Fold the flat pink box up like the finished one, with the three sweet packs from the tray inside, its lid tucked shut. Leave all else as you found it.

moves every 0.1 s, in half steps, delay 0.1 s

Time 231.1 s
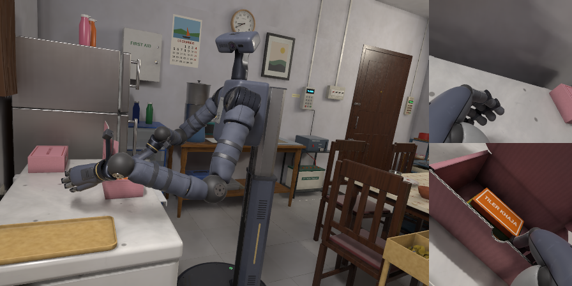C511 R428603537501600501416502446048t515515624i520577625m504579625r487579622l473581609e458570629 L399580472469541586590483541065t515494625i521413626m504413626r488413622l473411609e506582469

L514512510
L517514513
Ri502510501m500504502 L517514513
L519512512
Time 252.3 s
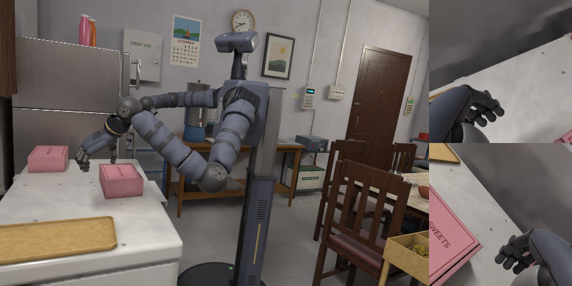C511 R402570556490599491430487429045t515517624i521577625m504577625r487577622l472580609e442521656 L414566464499589545594486530061t515491624i521415625m504415625r487415622l473413609e504564447

hold
hold
hold
hold
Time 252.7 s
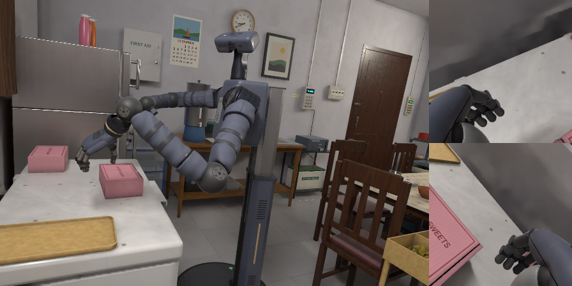C511 R402570556490599491430487429045t515517624i521577625m504577625r487577622l472580609e442521656 L414566464499589545594486530061t515491624i521415625m504415625r487415622l473413609e504564447

done
